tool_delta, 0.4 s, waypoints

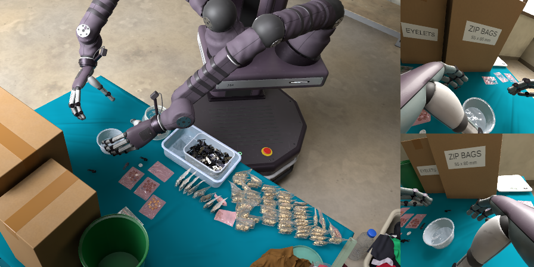R -270 1108 1042, 49 74 -46, -69 0 -73, 114, tips 15 -24 137, 21 109 141, 4 109 141, -13 110 136, -28 107 120. L -174 1097 921, -62 64 45, 59 0 81, 114, tips 15 24 137, 21 -109 141, 4 -109 140, -13 -110 136, -28 -111 118. Camera 1210, 7 76 65, 100 -9 0

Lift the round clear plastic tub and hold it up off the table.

R500500499500500500500t500501501i500500500m500501500r500500500l500504497 L497498509501500500500m500500500r500500500
